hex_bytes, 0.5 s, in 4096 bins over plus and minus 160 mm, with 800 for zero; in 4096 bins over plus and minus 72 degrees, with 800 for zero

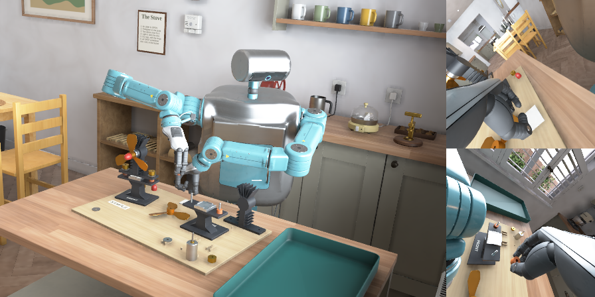R -104 515 1436, 0 100 0, 33 0 -94, 8, tips 15 35 125, 22 60 126, 4 56 125. L -83 660 1590, 0 100 0, 87 0 -49, 6, tips 17 -32 106, 18 -61 105, 6 -44 72. Base. Camera 707, 2 29 96, 100 -7 0

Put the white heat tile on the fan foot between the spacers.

800800800800800800FFF8008008008008008008008008007FF80081E800800800AD77E596E8607CD6AC8628007FA824800800800
